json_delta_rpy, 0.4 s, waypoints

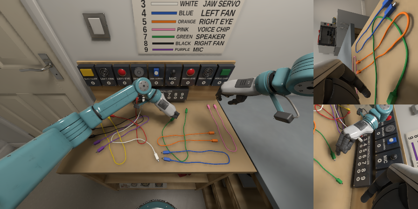R 490 -272 194, 35 -24 -91, 57 82 0, 11, tips 15 29 124, 15 66 126, 6 43 74. L 536 -83 58, 41 -42 -81, 72 69 0, 11, tips 15 -28 125, 15 -66 125, 6 -43 74. Base. Head 0 46. Camera 177 0 494, 70 0 -72, 0 -100 0

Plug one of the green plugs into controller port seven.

{"right": {"thumb": {"thumb_x": 0.1, "thumb_y": -0.2, "thumb_z": 0.0}, "index": {"index_x": -0.1, "index_y": 0.5, "index_z": 0.0}, "middle": {"middle_x": -0.1, "middle_y": 0.2, "middle_z": 0.1}}, "left": {"position": {"x": -1.0, "y": 1.0, "z": -44.0}, "rotation": {"roll": -0.5, "pitch": 0.0, "yaw": 1.0}, "index": {"index_x": -0.1, "index_y": -0.4, "index_z": 0.1}, "middle": {"middle_x": -0.1, "middle_y": -0.2, "middle_z": 0.2}}, "head": {"pan": 0.1, "tilt": 0.0}}
